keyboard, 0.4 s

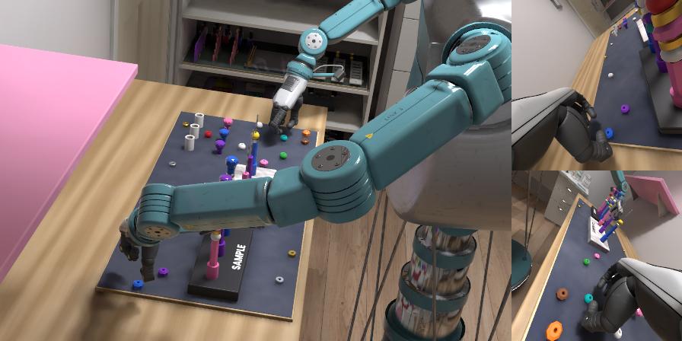R 160 910 1815, -2 100 -3, -57 -4 -82, 16, tips 17 25 106, 17 69 108, 7 44 74. L -113 893 1205, -1 100 4, 48 4 -87, 17, tips 17 -24 106, 17 -69 107, 6 -44 74. Base. Camera 939, 5 49 87, 99 -10 0

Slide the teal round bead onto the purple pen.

R> x1 L> a2 f12 s3
